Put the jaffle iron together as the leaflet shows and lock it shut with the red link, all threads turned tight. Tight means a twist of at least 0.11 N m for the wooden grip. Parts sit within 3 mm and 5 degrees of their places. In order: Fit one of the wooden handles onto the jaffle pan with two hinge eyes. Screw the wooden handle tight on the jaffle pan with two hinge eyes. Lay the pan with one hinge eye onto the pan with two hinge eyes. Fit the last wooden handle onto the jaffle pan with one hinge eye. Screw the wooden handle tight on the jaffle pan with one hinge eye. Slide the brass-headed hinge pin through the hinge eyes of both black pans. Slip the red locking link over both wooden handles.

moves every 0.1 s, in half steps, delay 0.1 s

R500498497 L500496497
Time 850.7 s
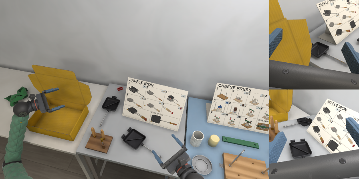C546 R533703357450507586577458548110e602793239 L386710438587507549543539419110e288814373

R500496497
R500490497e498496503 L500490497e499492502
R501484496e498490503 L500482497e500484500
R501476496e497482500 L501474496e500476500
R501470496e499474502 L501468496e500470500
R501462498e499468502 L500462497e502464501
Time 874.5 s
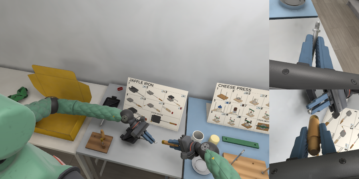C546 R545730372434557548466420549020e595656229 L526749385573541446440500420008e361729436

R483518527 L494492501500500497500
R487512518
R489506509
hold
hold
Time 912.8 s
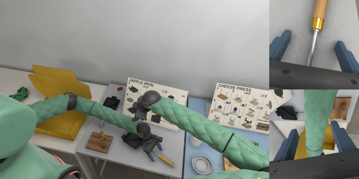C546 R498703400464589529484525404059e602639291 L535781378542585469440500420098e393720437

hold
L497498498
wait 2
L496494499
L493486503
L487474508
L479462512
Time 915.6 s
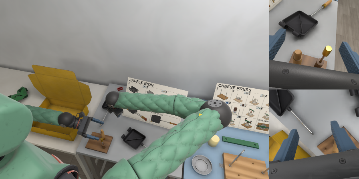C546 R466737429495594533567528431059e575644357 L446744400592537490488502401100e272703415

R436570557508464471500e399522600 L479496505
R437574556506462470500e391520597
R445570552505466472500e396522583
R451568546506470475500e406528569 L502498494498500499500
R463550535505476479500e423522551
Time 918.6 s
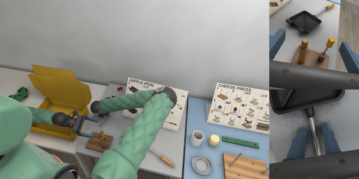C546 R445781457512590541596500471028e535662391 L440744402594534493492501400100e266699410

R500498497
hold
R501498498500500500471
hold
R501496496
R501496496
hold
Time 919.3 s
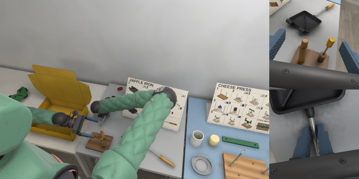C546 R445782457512590541596500471007e535662391 L440744403594534493492501400100e266699410

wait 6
R500492497497502500500
R498486496493502503500
R495478497488506504500
R492470494483512507500
R487460494476518510500e490488508
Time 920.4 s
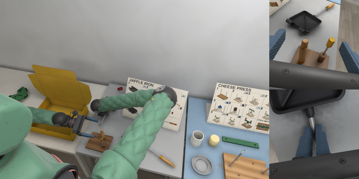C546 R444779457511593534595500469008e535660391 L440744403594534493492501400100e266699410

R486452492472524512500e490488508
R480448493470530515500
R479450492469536517500
R480456493473538518500
R482456495476542517500
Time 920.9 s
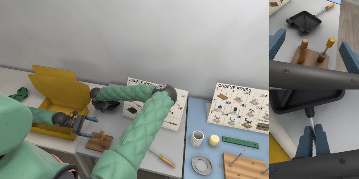C546 R439768456503600507584501446008e535659391 L440744403594534493492501400100e266700410

R485460497477544518500
R487460498478544521500
R493462500480542522500
R497460500480542525500
R506460502482540526500
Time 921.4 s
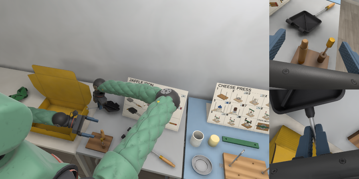C546 R435759456482598489558501419008e541666386 L440744403594534493492501400100e266700410

R512458504482538529500
R519456504483534535500
R524458504484530537500
R531456505483526542500
R534454504484520545500
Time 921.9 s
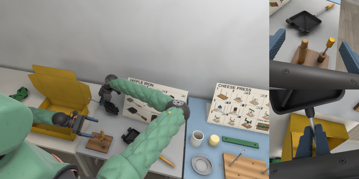C546 R439749458449585485531501405008e553677374 L440744402594534493492501400100e265699410

R538454505485514546500
R539450503488510545500
R542448495493510541500
R548446487493514539500
R547448474495520528500 L508498499
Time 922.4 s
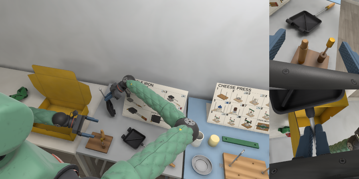C546 R449737458419556485519500402008e563692358 L440744403594534493492501400100e265699410

R551452462498524520500 L517500507502500501500
R555458448500528514500 L532506517
R560466439500534507500 L547510528503498502500
R564468433499538502500 L562514536
R564472430499538502500 L569514538
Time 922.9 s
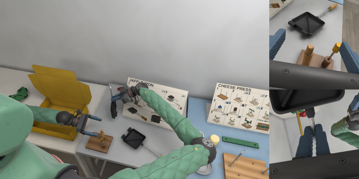C546 R463728447410544507492500400007e581692332 L447746407593535494492502400100e274706415

R563476427499538502500 L564516537500498500500e570528544
R560478425499538502500 L554516531497498500500e560520540
R549478427500538500500 L537510521
R541482427500538500500 L522506513498500499500
R527486436499530502500 L508500506
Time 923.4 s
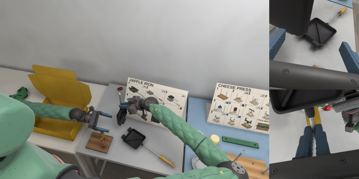C546 R478723429419544538458500409007e595680303 L461750416593536494493501400100e286711422

R518494447499524502500 L502498501
R509502460500518503500
R505508472500514503500
R500512483499508502500
R499512492500504500500e499494509
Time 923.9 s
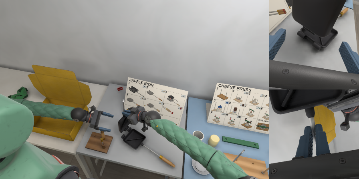C546 R482724418427543553441499419007e599673292 L462750417593535494493501400100e286711422

R498508496e496500512
R498504496e495510507
Re495516504
hold
hold
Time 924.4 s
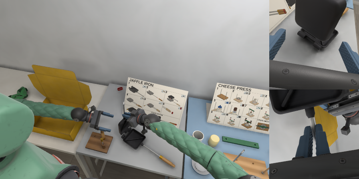C546 R482727417427543553441499420007e599672293 L462750417593535494493501400100e286711422

hold
hold
R494492498 L498498499
hold
L497496498
hold
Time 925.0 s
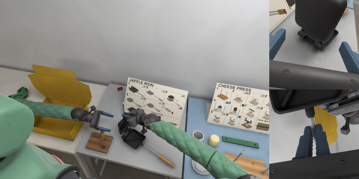C546 R482727417427543553441499420007e599672293 L462750417593535494493501400100e286711422

hold
R495496494506500499500 L500498497
R492500490508500499500
R490504483511500495500
R488506479513500495500
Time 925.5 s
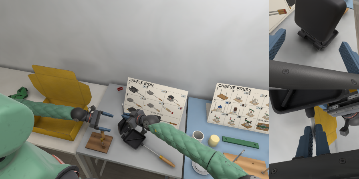C546 R481728417428542555441503420007e599672293 L462750417593535494493501400100e286711422

R486504478513500495500e495520494
R487506481509500497500e494530491
R489504488506500499500e493528495
R491504491504500501500e494524498
R493502493
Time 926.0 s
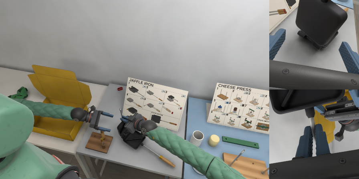C546 R479731413429540558441512420007e598677289 L462750417593535494493501400100e286711422

R493500495
R496500499499500502500
R499500502497500505500
R503498507497500505500
R503500507497500505500
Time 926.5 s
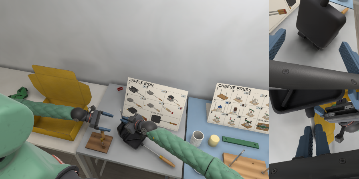C546 R480733414429540557441509420007e598677290 L462750417593535494493501400100e286711422

R504500508494500505500
R507502507494502505500
R510504507497502508500
R513506499500500510500e489542485
R517502490505500513500
